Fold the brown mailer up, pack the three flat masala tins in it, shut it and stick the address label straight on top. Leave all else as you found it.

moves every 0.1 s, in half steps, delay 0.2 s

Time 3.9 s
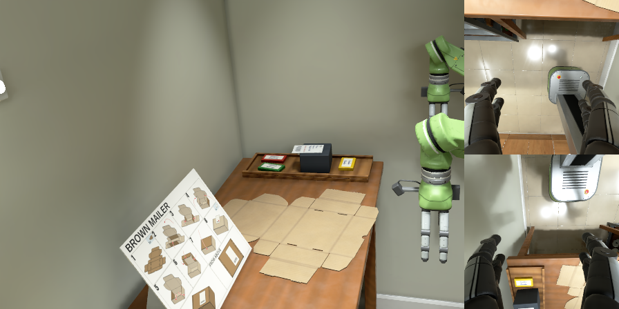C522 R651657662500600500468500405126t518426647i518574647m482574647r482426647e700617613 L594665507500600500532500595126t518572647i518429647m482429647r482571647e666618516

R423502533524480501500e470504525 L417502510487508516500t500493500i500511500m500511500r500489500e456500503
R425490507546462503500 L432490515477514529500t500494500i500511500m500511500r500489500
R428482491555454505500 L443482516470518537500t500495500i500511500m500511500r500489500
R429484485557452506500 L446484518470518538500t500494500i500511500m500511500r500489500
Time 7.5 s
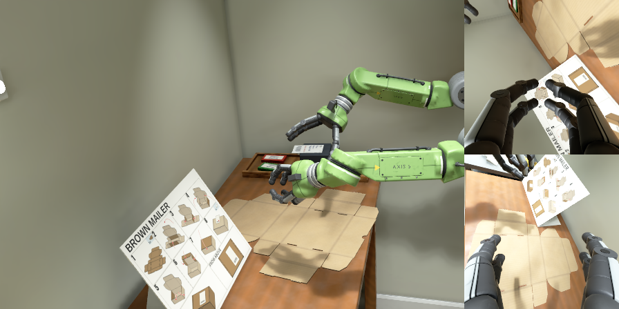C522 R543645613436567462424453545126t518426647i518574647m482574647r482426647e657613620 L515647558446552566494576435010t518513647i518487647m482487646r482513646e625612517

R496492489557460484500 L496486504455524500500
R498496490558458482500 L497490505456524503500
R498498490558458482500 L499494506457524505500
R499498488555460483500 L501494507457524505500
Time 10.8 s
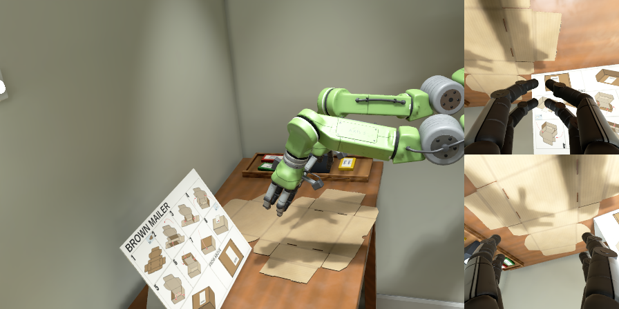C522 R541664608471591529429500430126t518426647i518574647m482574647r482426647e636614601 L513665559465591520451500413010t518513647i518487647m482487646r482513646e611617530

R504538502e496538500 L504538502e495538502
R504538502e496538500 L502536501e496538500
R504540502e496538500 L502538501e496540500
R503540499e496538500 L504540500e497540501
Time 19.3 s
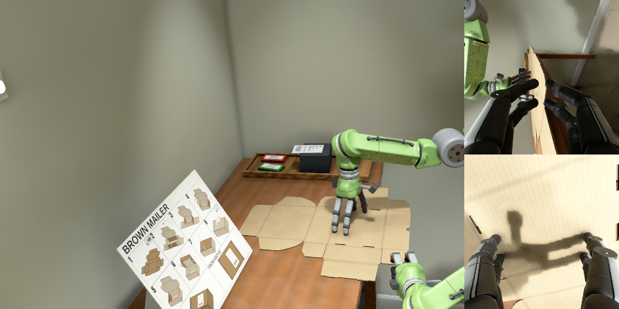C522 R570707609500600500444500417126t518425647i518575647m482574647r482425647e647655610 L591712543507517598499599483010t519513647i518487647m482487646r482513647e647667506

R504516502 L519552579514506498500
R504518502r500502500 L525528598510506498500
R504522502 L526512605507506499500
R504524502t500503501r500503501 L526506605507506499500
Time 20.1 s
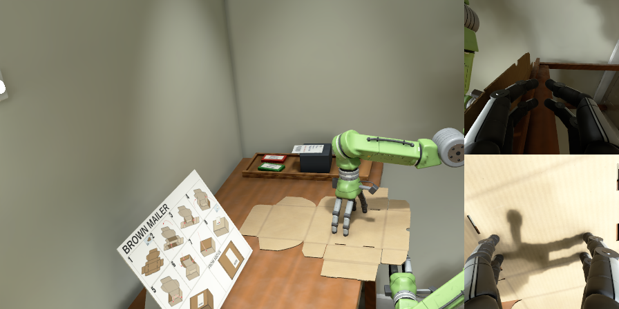C522 R570707609499600500444500417126t519424646i518574646m482574646r482424645e647655610 L599727578518495598501600505010t519513647i518487647m482487646r482513647e642677518

Rr500505502
R504532500i500498501m500499501
Rt499505503r500505503
Rt499506503
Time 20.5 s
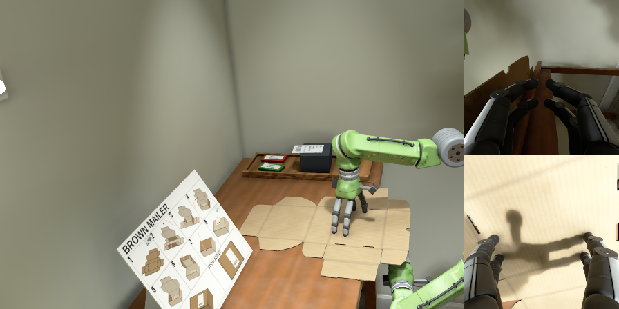C522 R570707609499600500444500417126t519424645i518575646m482574646r482425646e646655610 L601728585519493598501600507010t519513647i518487647m482487646r482513647e642677519

Ri500498501r500506503
L495502502
Rt499507502 L494502504
Rt499507503r500507502
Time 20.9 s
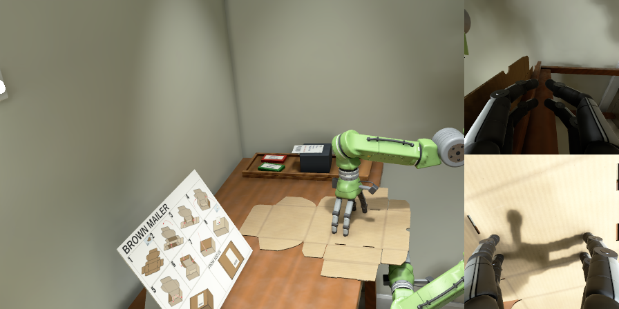C522 R570707609499600500444500417126t519424646i518574646m482574647r482424646e646655610 L601728585519493598501600506010t519513647i518487647m482487646r482513647e641677519

Rt499508503 L497502501
Rm500498501 L497502501
hold
Ri500497502 L505492498504502500500
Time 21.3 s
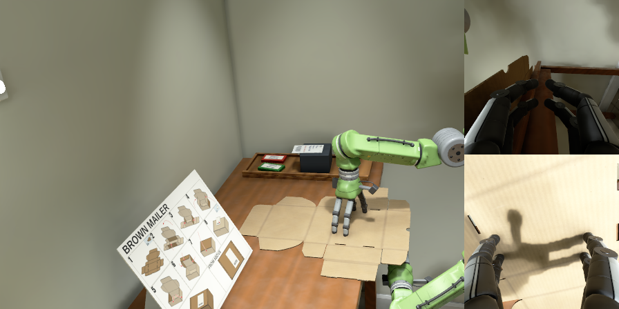C522 R570707609499600500444500417126t519425646i518575646m482575647r482425646e646655610 L600728586519493598501600506010t519513647i518487647m482487646r482513647e641677519

Rt499508503r500507503 L519476494510504498500
Rt499509503 L526464493513504496500
L525458495513504496500
Rt498509503i500496501 L518454496510504498500
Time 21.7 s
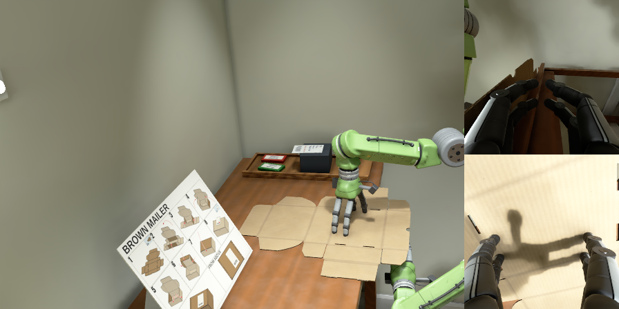C522 R570707609499600500444500417126t519425646i518575647m482574647r482425646e646655610 L604723584521487597503599512010t519513647i518487647m482487646r482513647e645677519

R504534500 L511448496507500499500
Rr500508503 L500444500m500496501
Rt498510503i500496501m500497501 L488446505500496500500m500494502
Rr500508502 L476450508495492502500
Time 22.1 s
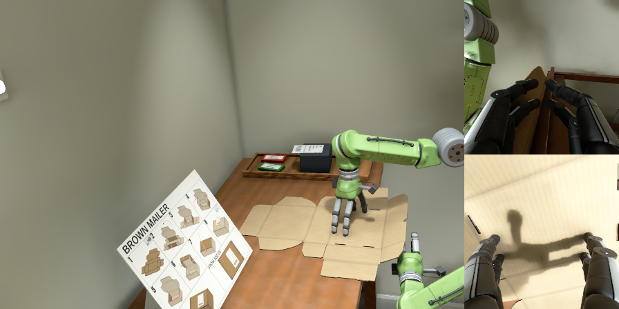C522 R570707609499600500444500417126t519425646i518575646m482575647r482425646e646655610 L607713583522482596504598518010t519513647i518487647m482491646r482513647e651676518

Ri500495501 L468458511492488503500m500494501
Ri500495502 L462460512488488501500m500494501
Rt499510503i500494502m500496501 L460460513486492502500
Rr500508503 L459462515483498503500m500493501
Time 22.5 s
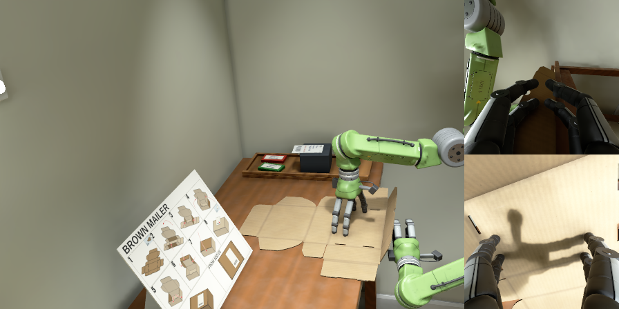C522 R570707609499600501444500417126t518425646i518575646m482575646r482426646e646655610 L602703585515486598502599514010t519513647i518487647m482490646r482513647e657673518

Rt499511504i500494503 L459462515480504504500
L457462514480506504500
Ri500493503m500495502 L452464516483504503500m500501500
Rr500507503 L459476515487500503500m500504500r500497499
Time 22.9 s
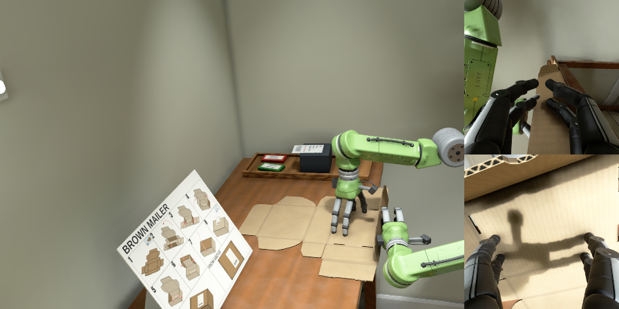C522 R570707609500600501443501418126t518426646i518576646m482575646r482427647e646655609 L593694588516501599500600499010t519513647i518487647m482483647r482515647e655668518

Ri500492503 L478492509r500498499
hold
Ri500491503r500506502
Rm500494503 L514518494506502496500
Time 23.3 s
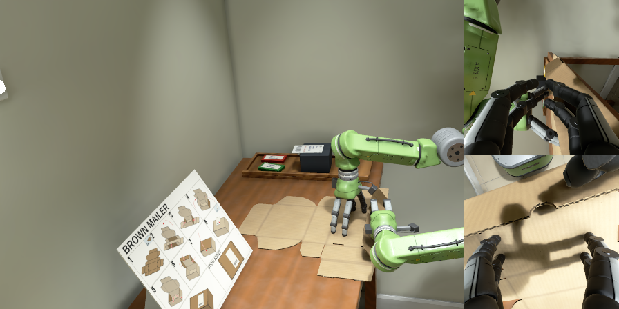C522 R570707609500600501443501418126t518426647i518576646m482575646r482427647e646655609 L588690589515507599499600493010t519513647i518487647m482486647r482512646e652666519

Ri500491504 L541544480520498492500r500501500
L549554469524496483500
Ri500491504 L535538462519498471500r500503501
Ri500490503 L519522458513498466500r500503501
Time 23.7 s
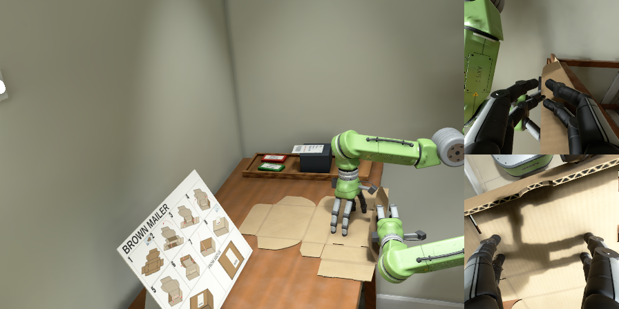C522 R570707609499600501443500418126t518426647i518575646m482575646r482427647e646655609 L595696585513495599506600504010t519513647i518487647m482487647r482511646e657669518

Ri500490503 L511516456509498464500
L508514457508498462500
Ri500490504r500506503 L507512459508500462500m500500499e499496493
L505510458505500462500e499496493
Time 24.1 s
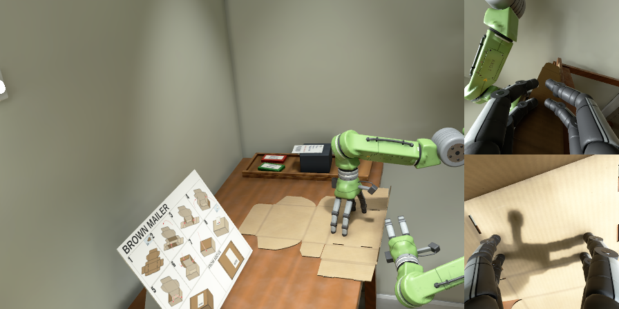C522 R570707609499600501443500418126t518426647i518575646m482574647r482426647e646655609 L598698577509485599528595512010t519513647i518487647m482487647r482513647e659670517

Rt499511503m500494502e510522503 L499508457501500462500e499494493
Rr500506502 L494506459496500462500e497494492
Ri500489504 L488502458493502465500e495490493
Re511516501 L485502459488504465500m500500501e487486489
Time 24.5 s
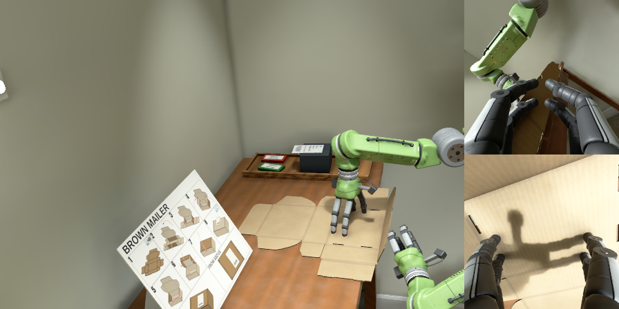C522 R570707609499600501443500418126t518426646i518575646m482574647r482426647e646655609 L598700566502481598557581514010t519513647i518487647m482487646r482513647e659669514

Rt499511504 L479502461486506466500
L479500462483506467500
L477498462482504469500
L473500473483504467500
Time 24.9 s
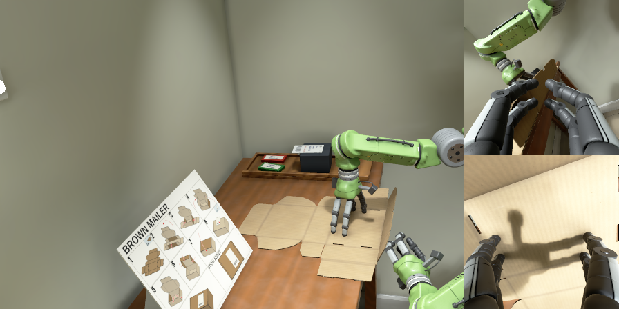C522 R570707609499600501443500418126t518426646i518575647m482574647r482426647e646655610 L594700556502491600576565504010t519513647i518487647m482487647r482513647e656666512

Rt499512504 L461498494486504466500
Rr500506502 L449500517487502464500
Ri500488504 L441500537486500466500m500499500
L441498555488502467500e462502510
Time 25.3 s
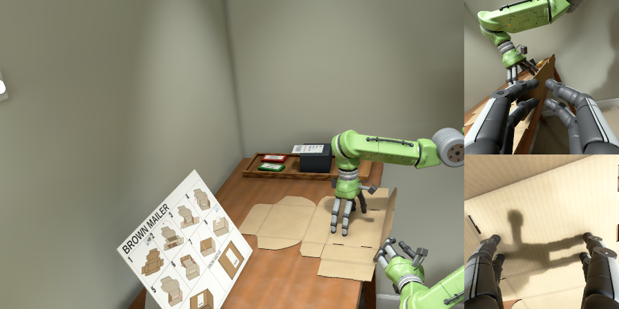C522 R570707609499600501443500418126t518426647i518575647m482574647r482426647e646655610 L586701554504501600590543496010t519513647i518487647m482488647r482513647e649663510

Re509522500 L448500568487506469500e456502516
L461500572488508476500
L480498571490512484500i500497501
Ri500488503r500506502 L495500555493512492500
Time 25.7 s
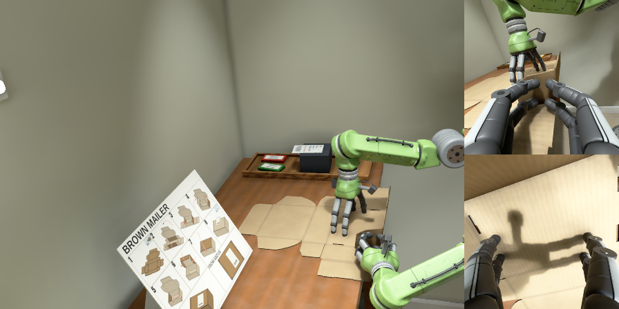C522 R570707609499600500443500418126t518425646i518574647m482574647r482426647e646656610 L575701567510509599597521489008t518512646i518488646m482487647r482513647e639663513

L500502527i500499500
Lt500501500
Rt499513504 Lr500501500
hold
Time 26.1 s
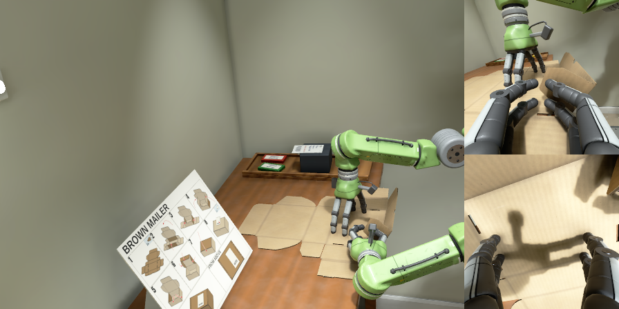C522 R570707609499600501443500418126t518425646i518574646m482574647r482426646e646656610 L575700574516511598597517482010t519513647i518487646m482487647r482512646e635661515

Ri500488504 Lr500501501
hold
R511532501 L498498499499500497500t500503500i500497500m500497500r500505501
R511518501 L486486475496500485500t500508500i500492500m500491500r500512500
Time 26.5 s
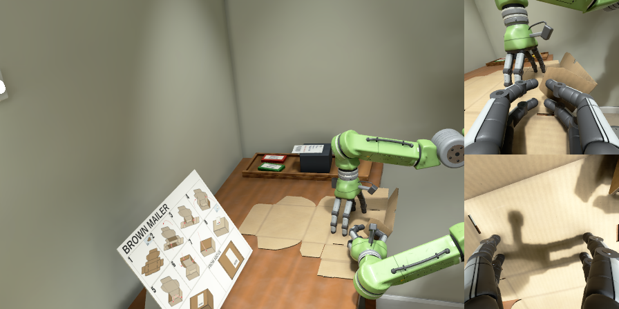C522 R570707609499600501443500418126t518425646i518574646m482574647r482426646e646656610 L575700574515512598597517483011t519513647i518487646m482487647r482512646e635662515

R512502499t500513504i500488505 L473474451492500471500t500513500i500486500m500486500r500520500
R513488497 L469470455490500466500t500518500i500483501m500483500r500521500
R513478496499500502500t500508502m500496502r500503501 L470470471492500467500t500519500i500482500m500482500r500518500
R519478489499504502500t501500500i500497501m500502500r500497499 L472472484493498465500t500518500i500481500m500482500r500515500
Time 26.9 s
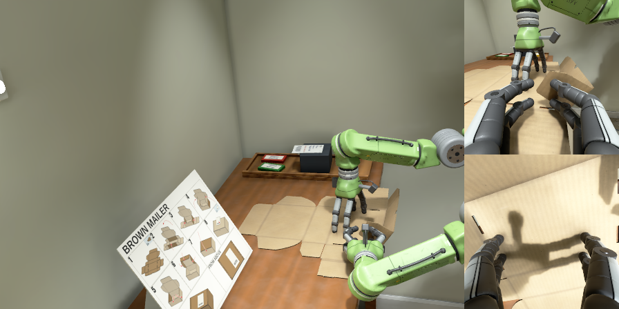C522 R571706609500600500443500418116t518435650i518567649m482570648r482431648e647656609 L570696566518513598598498482036t519526647i518475647m482474647r482529647e629657512

R527486482500508500500t500491497i500507497m500504498r500495498 L473476491493498465500t500517500i500481500m500481500r500516500
R531496478500510500500t500489496i500510496m500504498 L472480497495498466500t500517500i500481500m500481500r500517500
R530500479500510500500t500492497 L470480501496498464500t500517500i500481500m500481500r500518500
R527504482498510499500t500496499i500505498 L470480501494498463500t500515500i500482499m500481499r500518499
